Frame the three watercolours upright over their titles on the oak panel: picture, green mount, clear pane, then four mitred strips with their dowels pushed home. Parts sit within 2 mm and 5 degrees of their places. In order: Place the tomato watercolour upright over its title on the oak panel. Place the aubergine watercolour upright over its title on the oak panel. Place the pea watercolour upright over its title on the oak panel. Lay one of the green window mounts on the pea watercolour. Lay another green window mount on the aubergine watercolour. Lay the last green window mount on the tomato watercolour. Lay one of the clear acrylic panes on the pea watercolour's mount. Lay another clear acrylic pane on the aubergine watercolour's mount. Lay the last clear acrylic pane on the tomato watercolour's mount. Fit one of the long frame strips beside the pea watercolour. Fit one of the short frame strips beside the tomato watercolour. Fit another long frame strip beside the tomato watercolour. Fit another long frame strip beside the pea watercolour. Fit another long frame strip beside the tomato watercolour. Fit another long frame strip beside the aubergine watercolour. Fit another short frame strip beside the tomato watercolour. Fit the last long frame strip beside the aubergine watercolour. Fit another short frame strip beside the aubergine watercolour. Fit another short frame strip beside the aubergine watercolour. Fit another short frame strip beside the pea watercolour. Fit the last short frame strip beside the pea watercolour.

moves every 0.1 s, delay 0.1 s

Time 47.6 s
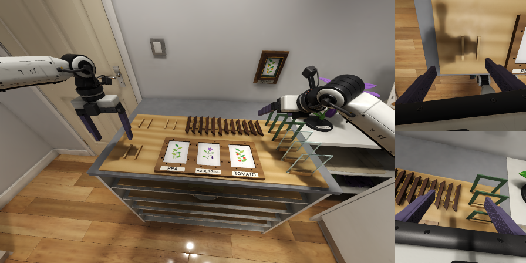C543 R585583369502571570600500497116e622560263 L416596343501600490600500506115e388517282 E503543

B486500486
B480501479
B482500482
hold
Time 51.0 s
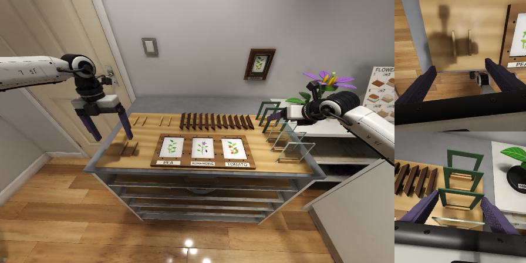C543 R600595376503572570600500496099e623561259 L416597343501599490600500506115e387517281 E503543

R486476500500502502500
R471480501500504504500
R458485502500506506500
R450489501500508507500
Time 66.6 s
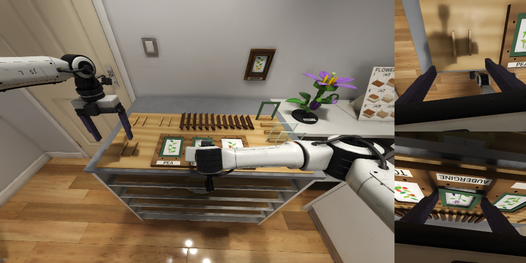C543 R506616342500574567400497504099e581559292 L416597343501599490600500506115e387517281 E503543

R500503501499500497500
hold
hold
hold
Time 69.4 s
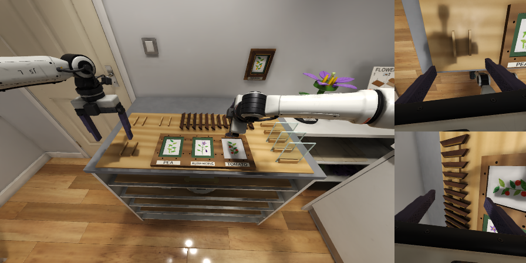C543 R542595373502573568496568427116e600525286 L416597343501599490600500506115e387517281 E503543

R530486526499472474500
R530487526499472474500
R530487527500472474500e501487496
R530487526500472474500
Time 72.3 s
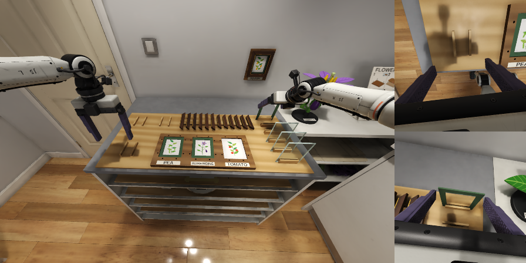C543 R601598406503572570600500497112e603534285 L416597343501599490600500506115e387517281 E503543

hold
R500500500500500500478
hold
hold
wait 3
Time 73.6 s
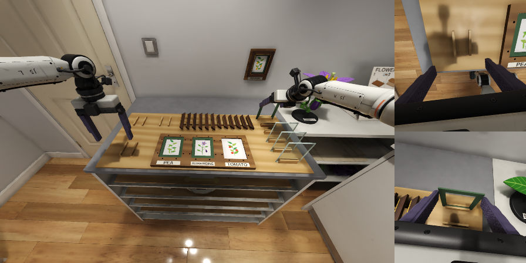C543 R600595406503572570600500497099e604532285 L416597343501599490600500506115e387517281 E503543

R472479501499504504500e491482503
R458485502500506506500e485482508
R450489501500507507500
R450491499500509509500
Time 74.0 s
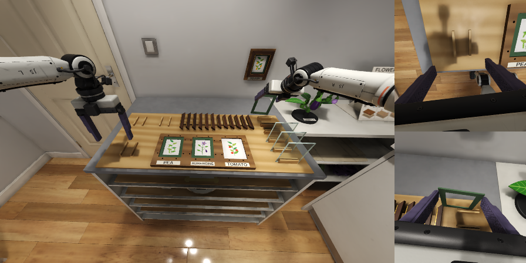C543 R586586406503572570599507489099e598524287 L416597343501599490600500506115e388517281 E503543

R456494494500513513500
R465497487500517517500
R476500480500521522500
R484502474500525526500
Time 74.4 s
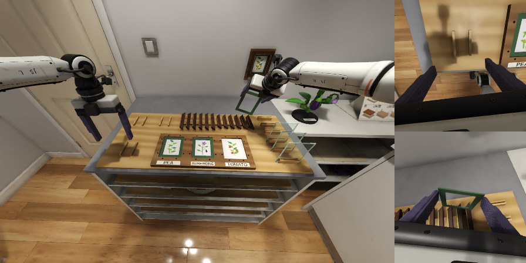C543 R568584402502572569591528468099e596519287 L416597343501599490600500506115e388517281 E503543

R488503471500527528500
R489503470500528528500
R488504470499528528500
R488503471499528528500e512498491
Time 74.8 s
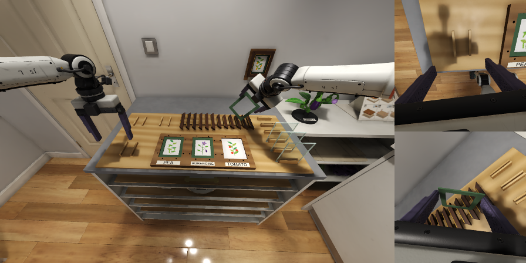C543 R563585389501572569552559438099e603517282 L416597343501599490600500506115e387517281 E503543

R488503471499529528500
R488504471499529528500
R488505471500528527500
R488507470500528527500
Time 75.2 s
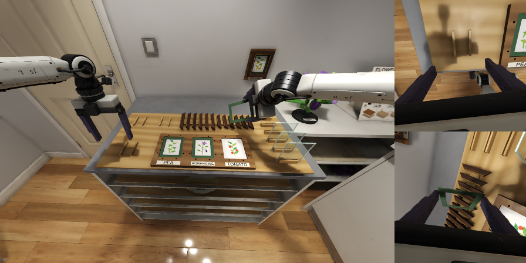C543 R557586376500573569495568427099e609519278 L416597343501599490600500506115e388517281 E503543

R487512470499528527500
R487517470499528527500
R488520469499529527500e506516498
R487522468499529528500
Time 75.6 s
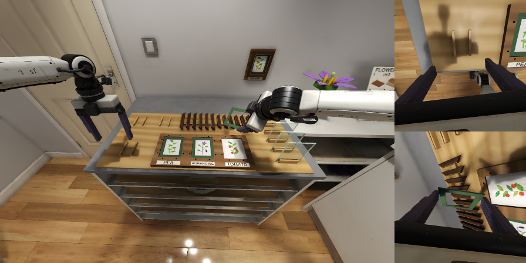C543 R552592363500573568440554442099e613526276 L416597343501599490600500506115e387517281 E503543

R487523469499528528500
R487523469499528527500
R487523469499528526500
R488523471499526524500
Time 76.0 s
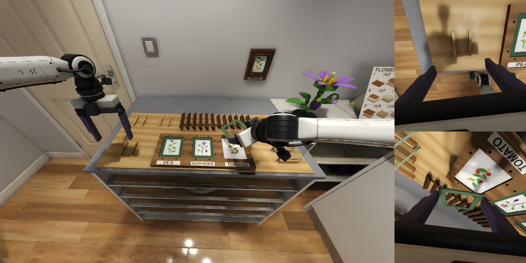C543 R546602349499573568405521476099e615537276 L416597343501599490600500506115e387517281 E503543

R491522478499520519500e497521501
R494521486499513513500e497514501
R497516493499507507500e498512500
R499510497e498508500
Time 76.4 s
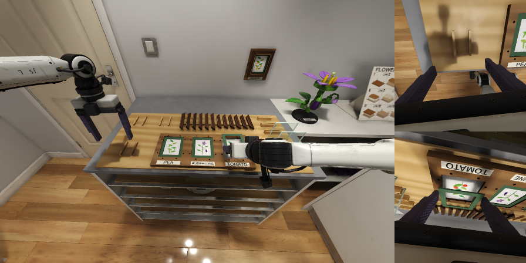C543 R542612340498574567400496502099e614545276 L416597343501599490600500506115e387517281 E503543

R500505499e499504500
R500502500e500500500
hold
hold
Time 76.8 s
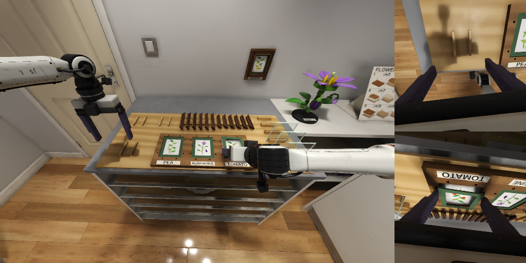C543 R542613340498574567400495503099e614545276 L416597343501599490600500506115e387517281 E503543

R500502501
R499504502501501500500
R499505501
R500503501
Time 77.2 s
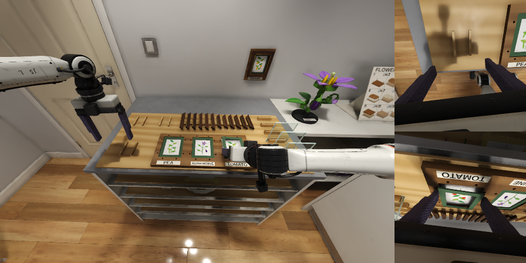C543 R542615340499574568400495504099e613547276 L416597343501599490600500506115e387517281 E503543

hold
R501501500
hold
R501500501
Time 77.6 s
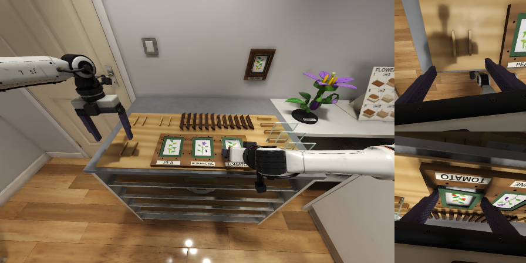C543 R542615341499573568400495504099e613547276 L416597343501599490600500506115e387517281 E503543

R501501501499500498500
R500502501499500497500
R500502501499500497500
R500502502499499497500
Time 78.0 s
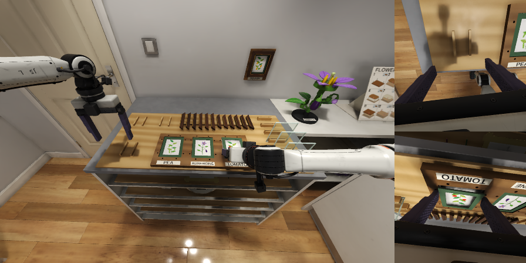C543 R542616341501574567400498504099e612547277 L416597343501599490600500506115e388517281 E503543

hold
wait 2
R500500501500500500511
hold
hold
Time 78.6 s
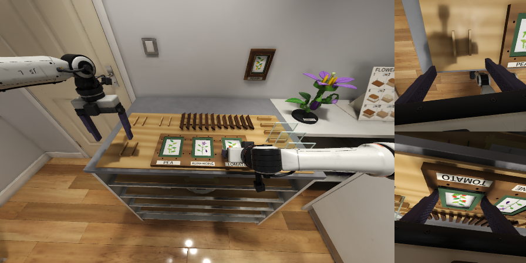C543 R542616341502575566400500503099e611546278 L416597343501599490600500506115e387517281 E503543

hold
hold
hold
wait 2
R500495500
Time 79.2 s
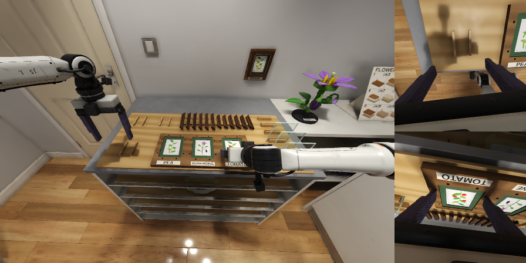C543 R542616341502575566400500503110e611546278 L416597343501599490600500506115e387517281 E503543

R501489500500499498506
R503484499500493494500
R505481498500487489500
R509482498500481482500e507477496
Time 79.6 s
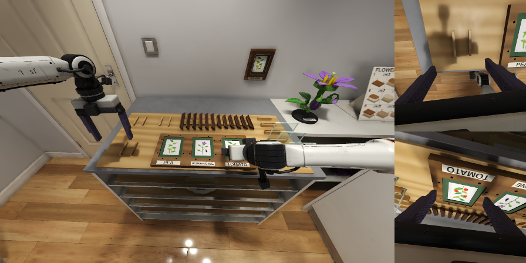C543 R544610341502574567401509493115e613542277 L416597343501599490600500506115e387517281 E503543

R512485498500475477500e507475494 Le500500500
R513486498500472475500e508476491
R513487497499472475500
R513487497499472474500
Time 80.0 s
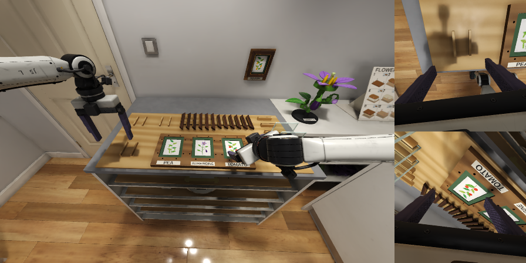C543 R549604340502574567421543456116e617531273 L416597343501599490600500506115e387517281 E503543

R513487497500472474500
R513487497500472474500
R513487497499472474500e506480487
R513487497499472474500e504479487
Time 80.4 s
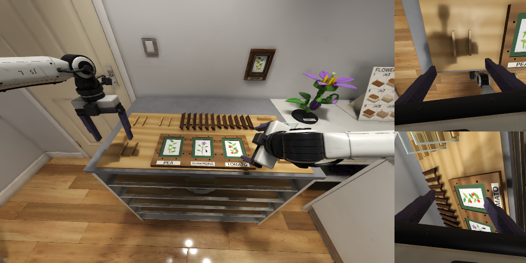C543 R555597338502573568469565431116e620523268 L416597343501599490600500506115e387517281 E503543

R513487497500472474500
R513487497500472474500e509494484
R513487497499473473500e510498485
R513487497499473473500e510503485
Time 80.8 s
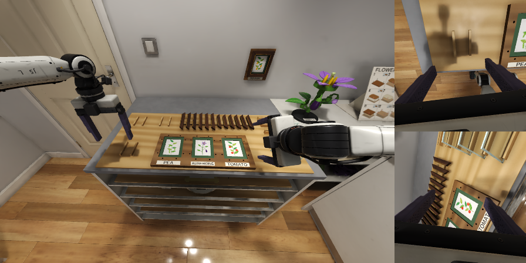C543 R561592337502573568526566429116e624519261 L416597343501599490600500506115e387517281 E503543

R513487497500472474500e509499482
R513487497500472474500e511501481
R513486497499472473500e509502483
R514487497499473473500
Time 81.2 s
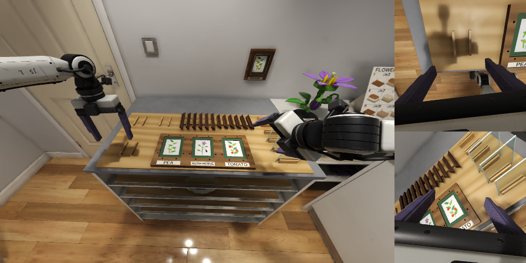C543 R566586335502573569576544451116e628520253 L416597343501599490600500506115e387517281 E503543

R515488497500474475500e510506480
R522493493500477478500e514515472
R531498489500481482500e515523463
R540502486500486486500e516532452
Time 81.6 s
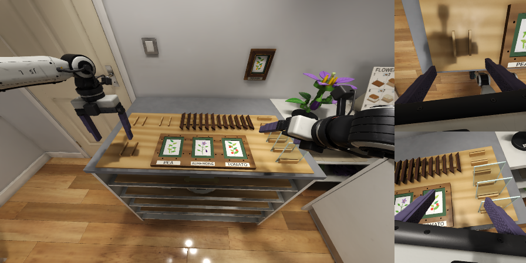C543 R576582332502572570597515482116e634526240 L416597343501599490600500506115e387517281 E503543

R546506484500490490500
R545508484500493492500
R537508486500494493500
R524508491499496495500
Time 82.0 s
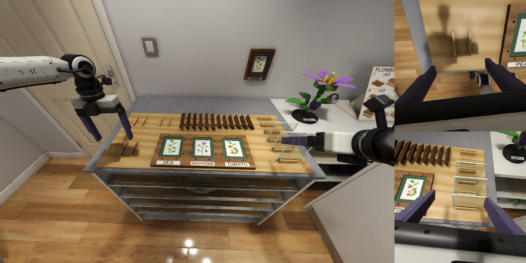C543 R595585326502572570600502495116e637540217 L416597343501599490600500506115e387517281 E503543

R512506496
R505504499500500499500
hold
hold
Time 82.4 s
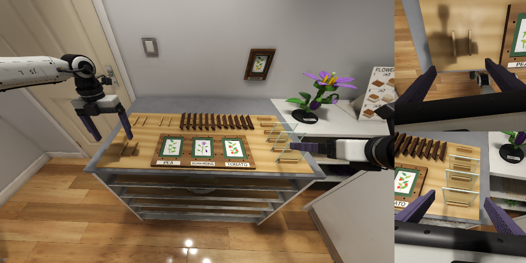C543 R598587324502572570600500497116e637542214 L416597343501599490600500506115e387517281 E503543

hold
R499503502500500500496
R500508505
R500514508
R500518510
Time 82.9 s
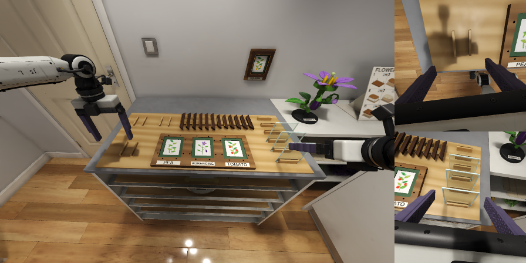C543 R598590326503572570600500497112e637540216 L416597343501599490600500506115e387517281 E503543

R500518510
R500515509
R500509506
R500504504
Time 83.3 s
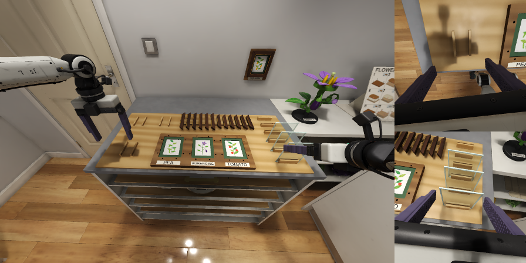C543 R598597330502572569600500497112e637538221 L416597343501599490600500506115e387517281 E503543

hold
hold
R500500500500500500478
hold
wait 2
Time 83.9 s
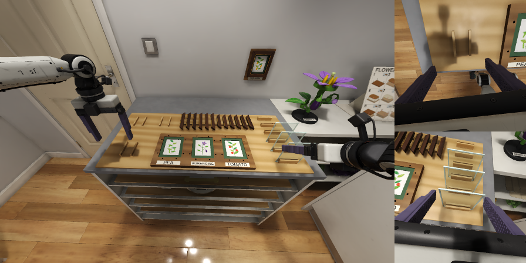C543 R598597331503572570600500496112e637538222 L416597343501599490600500506115e387517281 E503543

hold
hold
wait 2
R500494499
R499488499
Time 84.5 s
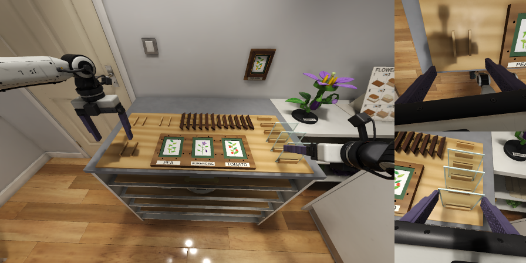C543 R598597331503572570600500496099e637538221 L416597343501599490600500506115e387517281 E503543

R494481500500501501500
R486476501500502502500
R472479501500504504500
R459485502500506506500
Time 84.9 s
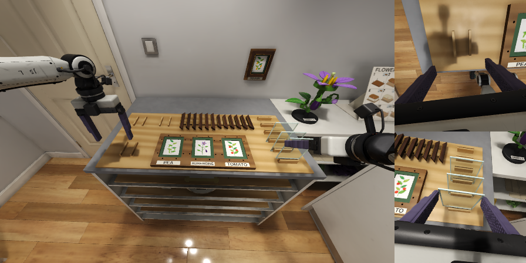C543 R594589331502572569600502494099e637536226 L416597343501599490600500506115e387517281 E503543

R451489502500507507500
R447492502500508509500e487474550
R448495502500512513500
R451497503501517517500
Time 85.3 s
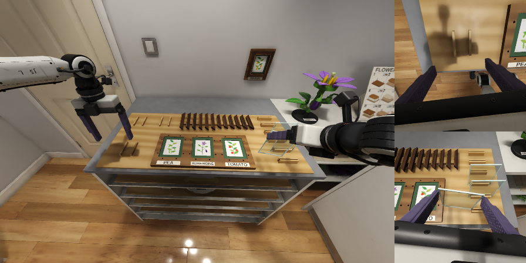C543 R572584331502572569597514482099e632525247 L416597343501599490600500506115e387517281 E503543

R454500504501522522500
R456502504500526526500
R457503504500527528500e469498542
R457504505501527528500e468501539
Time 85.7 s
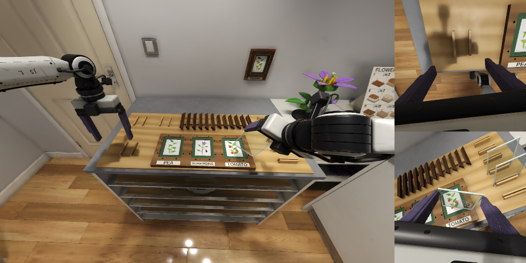C543 R551584333502573569575545451099e619522268 L416597343501599490600500506115e387517281 E503543

R457503505501528528500
R458503505500528528500
R457503505500528528500
R457504505500528528500
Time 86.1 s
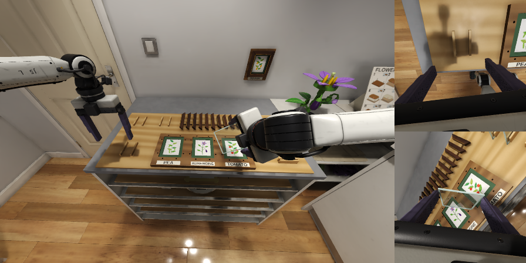C543 R532586335501573568524566429099e604526284 L416597343501599490600500506115e388517281 E503543

R457505504500528527500
R457506505500528527500
R456511505501528527500
R455516505501528527500
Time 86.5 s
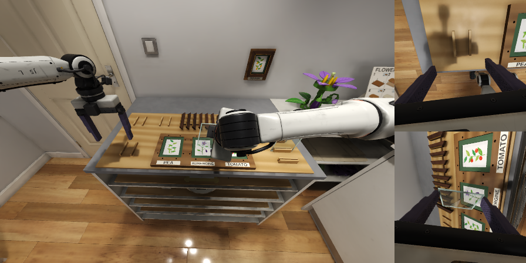C543 R513589338501573568465564431099e585537294 L416597343501599490600500506115e388517281 E503543

R454519505500527527500e458530510
R454521505500527528500e457529506
R453522505500528528500
R454523505500528527500e456523499
